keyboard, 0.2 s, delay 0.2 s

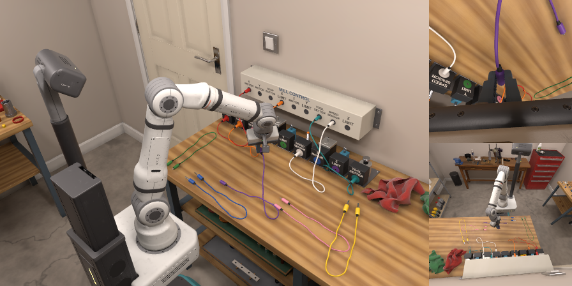R 92 952 1244, -5 93 37, -99 -1 -10, 12. Base. Camera 1110, -5 59 81, 100 9 0

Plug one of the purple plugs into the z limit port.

> d39 r15 s6 e8 x12
